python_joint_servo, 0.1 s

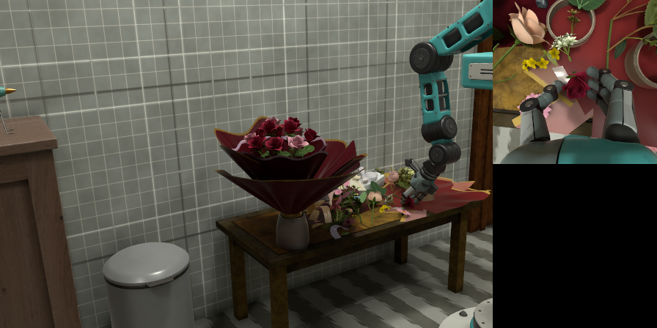R joints -5 113 86 -1 -55 86, 425 44 36, 57 7 -82, 15 -99 2, 35, tips 0 -25 122, 19 23 123, 0 25 123, -19 24 123. Camera -714 1235 604, 86 -43 -25, -46 -89 -6
arm.servo_j([-0.096, 1.976, 1.507, -0.026, -0.958, 1.498])
arm.gripper.move(0.035)
arm.move_thumb(0.000, -0.025, 0.122)
arm.move_index(0.019, 0.023, 0.123)
arm.move_middle(0.000, 0.025, 0.123)
arm.move_ring(-0.019, 0.024, 0.123)

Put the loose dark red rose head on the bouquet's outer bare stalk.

arm.gripper.move(0.020)
arm.move_thumb(0.000, -0.021, 0.121)
arm.move_index(0.019, 0.023, 0.122)
arm.move_middle(0.000, 0.022, 0.123)
arm.move_ring(-0.019, 0.022, 0.123)
